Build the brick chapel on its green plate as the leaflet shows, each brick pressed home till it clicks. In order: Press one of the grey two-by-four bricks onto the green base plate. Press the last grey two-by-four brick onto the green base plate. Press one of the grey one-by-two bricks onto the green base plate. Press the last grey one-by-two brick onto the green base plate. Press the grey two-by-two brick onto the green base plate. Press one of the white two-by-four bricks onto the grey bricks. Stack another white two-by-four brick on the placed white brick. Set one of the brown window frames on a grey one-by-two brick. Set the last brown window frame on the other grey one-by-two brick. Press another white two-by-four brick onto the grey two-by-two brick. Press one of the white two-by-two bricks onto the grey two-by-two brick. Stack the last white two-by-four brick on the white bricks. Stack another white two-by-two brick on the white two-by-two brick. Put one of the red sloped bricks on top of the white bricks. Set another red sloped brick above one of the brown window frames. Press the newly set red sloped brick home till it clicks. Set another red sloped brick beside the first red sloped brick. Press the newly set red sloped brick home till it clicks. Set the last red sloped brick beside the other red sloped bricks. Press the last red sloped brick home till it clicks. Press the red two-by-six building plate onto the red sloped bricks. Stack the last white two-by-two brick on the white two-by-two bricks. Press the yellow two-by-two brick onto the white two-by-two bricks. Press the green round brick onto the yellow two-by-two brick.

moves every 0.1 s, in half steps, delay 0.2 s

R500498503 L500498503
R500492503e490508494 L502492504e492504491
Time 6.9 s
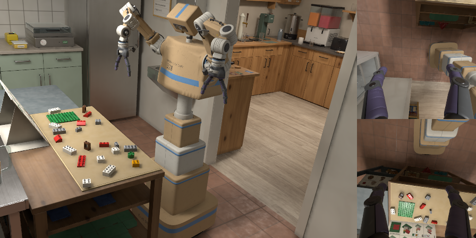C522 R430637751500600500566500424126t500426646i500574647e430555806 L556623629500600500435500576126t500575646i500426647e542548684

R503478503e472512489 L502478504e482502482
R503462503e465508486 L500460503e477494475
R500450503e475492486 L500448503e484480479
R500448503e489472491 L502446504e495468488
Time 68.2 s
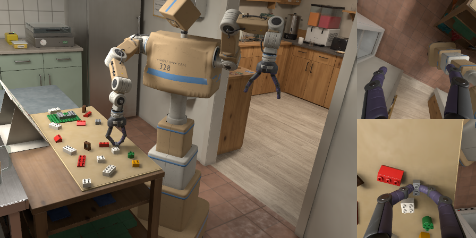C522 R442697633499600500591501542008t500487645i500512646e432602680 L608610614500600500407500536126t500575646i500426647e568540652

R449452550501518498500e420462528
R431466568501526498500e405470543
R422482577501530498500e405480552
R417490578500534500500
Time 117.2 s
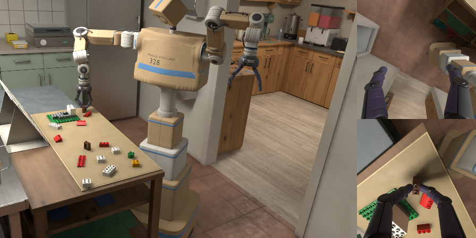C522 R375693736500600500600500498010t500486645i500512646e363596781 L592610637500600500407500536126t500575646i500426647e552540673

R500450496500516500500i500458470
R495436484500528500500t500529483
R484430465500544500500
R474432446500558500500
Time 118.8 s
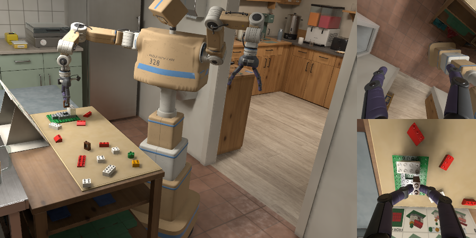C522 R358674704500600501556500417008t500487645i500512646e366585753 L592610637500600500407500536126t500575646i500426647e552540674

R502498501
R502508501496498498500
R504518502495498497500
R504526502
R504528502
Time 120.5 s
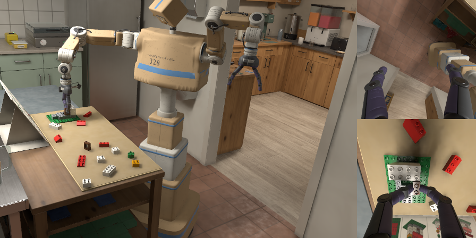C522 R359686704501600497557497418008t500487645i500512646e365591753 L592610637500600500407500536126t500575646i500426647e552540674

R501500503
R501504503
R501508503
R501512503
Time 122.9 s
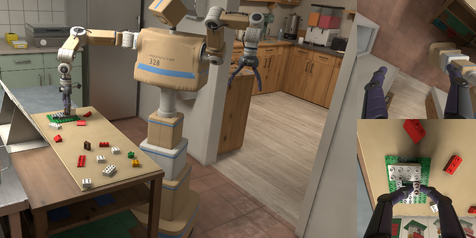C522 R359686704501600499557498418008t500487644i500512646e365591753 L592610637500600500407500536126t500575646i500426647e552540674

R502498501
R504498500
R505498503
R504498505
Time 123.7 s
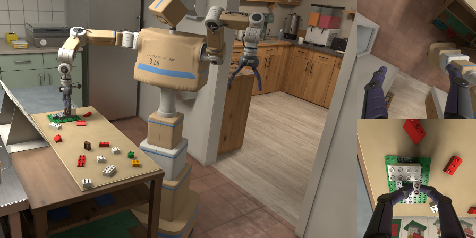C522 R359686704501600499557498418008t500487644i500512646e365591753 L592610637500600500407500536126t500575646i500426647e552540674

R500502500
R502506501
R504510502
R501510503
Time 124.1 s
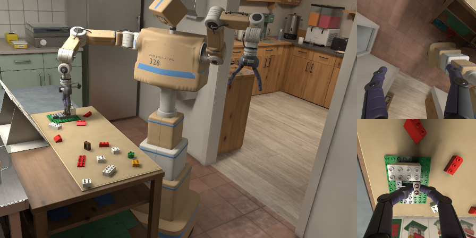C522 R359686704501600499557498418008t500487644i500512646e365591753 L592610637500600500407500536126t500575646i500426647e552540674

R501508503
hold
hold
R502504501t500515493i500476488
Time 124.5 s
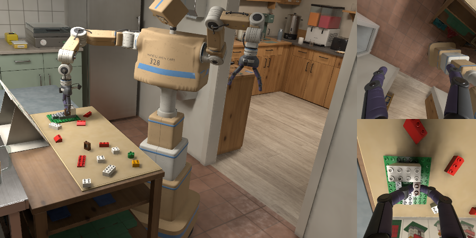C522 R359687705501600499557498418008t500487644i500512646e365592753 L592610637500600500407500536126t500575646i500426647e552540674

R502502501t500501500i500499500
R502500501t500498500i500502500
R502496501t500496500i500504500
R502486501t500489500i500512500e499488497
R503472499499496502500t500485501i500515500
R507456490499480502500t500490501i500511500
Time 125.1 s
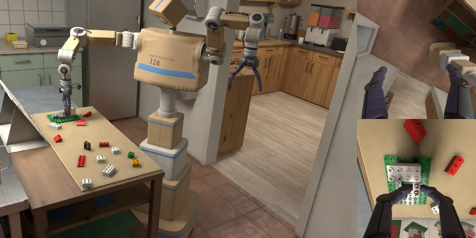C522 R359687705501600499557499418014t500484645i500515646e365592753 L592610637500600500407500536126t500575646i500426647e552540674

R513448480500460500500t500496501i500505500
R518456466500442500500
R519472454502432501500
R520484449502426501500
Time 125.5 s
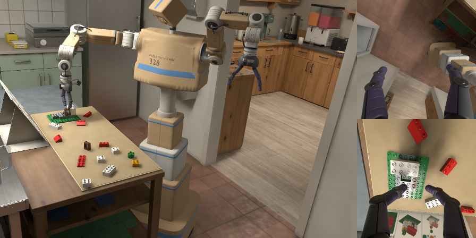C522 R360680702501600498568498427039t500472646i500527646e366587752 L592610638500600500407500536126t500575646i500426647e552540674

R520490452500426500500
R519494454500426500500e529486445
R519496454499424502500e532492442
R519498454499426502500e529506448
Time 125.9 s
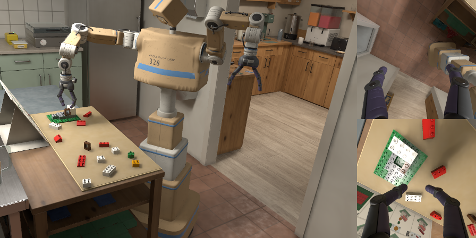C522 R364676692501600499595499468038t500472646i500527646e370584742 L592610637500600500407500536126t500575646i500426647e552540674

R520502456500426500500e530508450
R519502454500428500500e537506447
R519504454499430502500e538514448
R519506456499438502500
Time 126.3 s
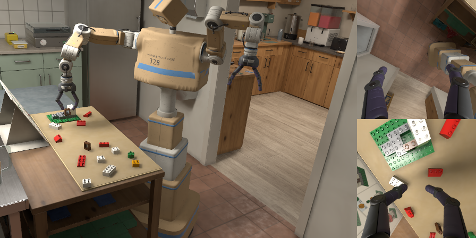C522 R367676682501600500598499522038t500472646i500527646e376584732 L592610637500600500407500536126t500575646i500426647e552540674

R518508460497450501500
R512512472497464501500
R509512482499476502500
R504508493500488500500
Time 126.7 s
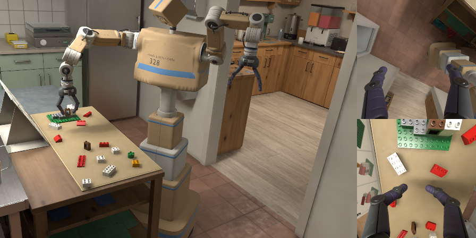C522 R371678673501600500579499561038t500472646i500527646e383586722 L592610637500600500407500536126t500575646i500426647e552540674

R503502499
hold
hold
hold
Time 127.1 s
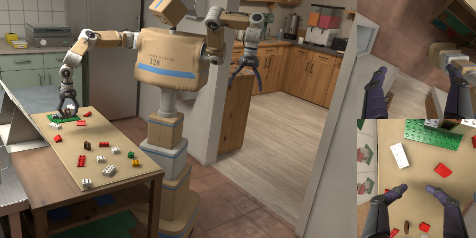C522 R372680670501600500571499570038t500472646i500527646e386588719 L592610637500600500407500536126t500575646i500426647e552540674

hold
R501498507
hold
R499498506
hold
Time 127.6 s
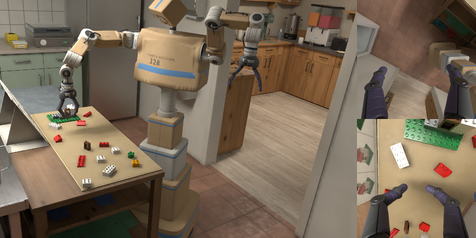C522 R372680670501600500572500570038t500472646i500527646e386588719 L592610637500600500407500536126t500575646i500426647e552540674

hold
hold
B502503503
B509512510
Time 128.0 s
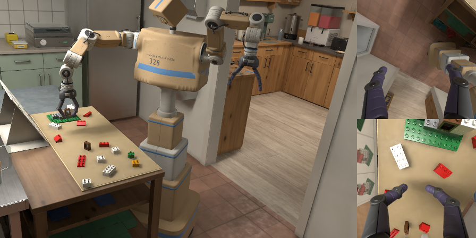C522 R372680670501600500572500570038t500472646i500527646e385588720 L592610637500600500407500536126t500575646i500426647e552540674

R504496502 B518524520
B526535529
B532543536
B534545539
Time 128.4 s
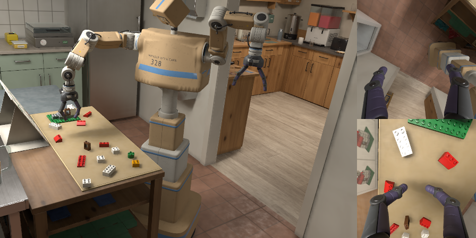C522 R379680659501600500569500572038t500472646i500527646e390588711 L600609635500600500405500533126t500575646i500426647e558540670

B532543537
B526536531
B519526522
B509512511
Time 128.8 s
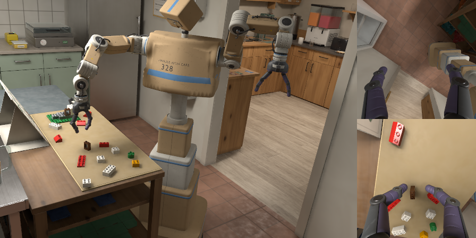C522 R403680627501600500561499579038t500472646i500527646e407588682 L625610626500600500403500523126t500575646i500426647e578540658

hold
hold
hold
hold
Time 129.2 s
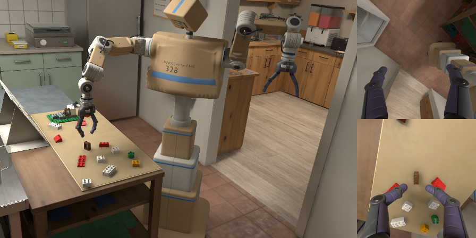C522 R409680620501600500559500581038t500472646i500527646e413587671 L631609626500600500402500520126t500575646i500426647e585540655

hold
hold
hold
hold
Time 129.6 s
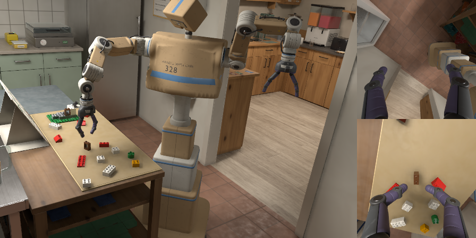C522 R409680619501600500558499581038t500472646i500527646e414588671 L632610625500600500402500520126t500575646i500426647e586540654

hold
hold
R500520503500498500500t500505500i500496500
R500544503500496500500
